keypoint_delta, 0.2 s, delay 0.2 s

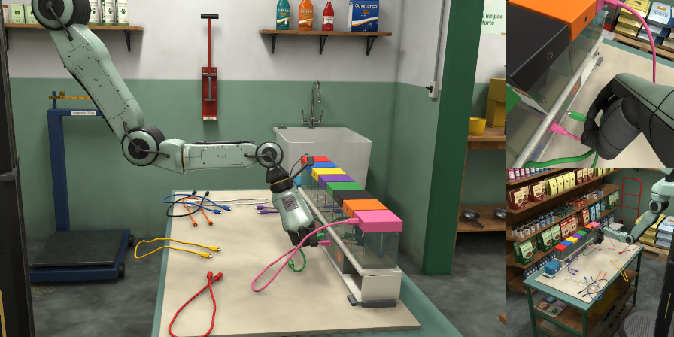R 167 518 1276, 32 87 37, 19 32 -93, 0, tips 22 47 130, 25 64 131, 8 54 75, -13 51 67. Base. Camera 595, 0 24 97, 100 -2 0

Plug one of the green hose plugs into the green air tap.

R504532487511493506509495506t505529479i506473479m500500500r500500500 B500500500
